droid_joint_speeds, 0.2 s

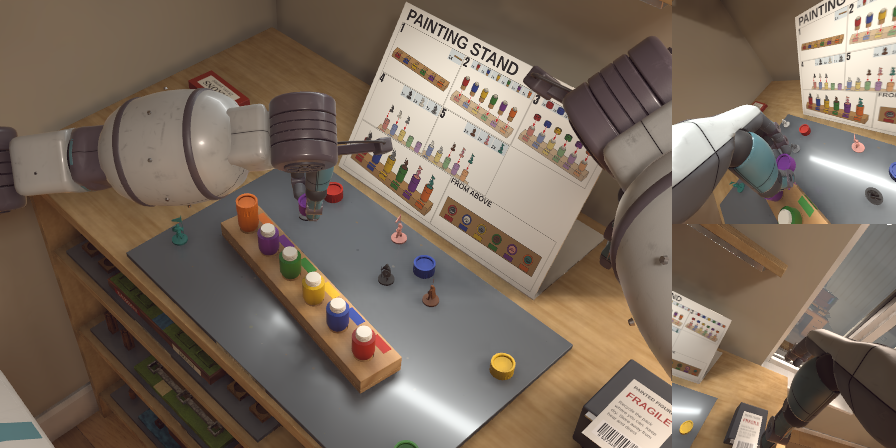R joints 105 55 -91 115 54 -74 72, 705 -208 402, 13 1 -99, 99 -10 12, 119, tips 21 -14 152, 30 130 154, 6 130 155. L joints 44 38 -45 110 13 -114 96, 636 271 128, 2 1 -100, -49 -87 -2, 24, tips 22 -36 153, 33 -81 154, 9 -82 154. Torso joints 561. Camera 55 -473 997, 46 55 -70, 76 -64 0

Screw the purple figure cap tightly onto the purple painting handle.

[0.00, 0.02, 0.01, 0.01, 0.00, 0.01, -0.01, 0.00, 0.000, 0.000, 0.000, 0.000, 0.000, 0.000, 0.000, 0.000, 0.000, 0.45, 0.28, -0.64, 0.01, 0.53, -0.05, 0.73, 0.92, 0.000, 0.000, 0.000, 0.000, 0.000, 0.000, 0.000, 0.000, 0.000, -0.001]
